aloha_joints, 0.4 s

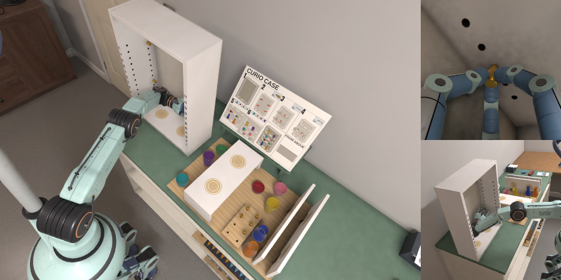R joints -26 72 42 -86 103 -88, 645 56 164, 21 -98 0, -48 -10 -87, 7, tips 0 -11 146, 11 6 145, -10 6 146. Torso joints 264. Base. Camera 57 -450 1071, 46 34 -82, 67 -74 7
[-0.446, 1.252, 0.730, -1.504, 1.802, -1.529, 0.05, 0.000, -0.011, 0.146, 0.011, 0.006, 0.145, -0.010, 0.006, 0.146, 0.264, 0.000, 0.000, 0.000]

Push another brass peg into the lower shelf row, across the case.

[-0.432, 1.223, 0.790, -1.502, 1.787, -1.498, 0.15, 0.000, 0.011, 0.131, -0.018, -0.011, 0.120, 0.020, -0.012, 0.120, 0.264, 0.000, 0.000, 0.000]
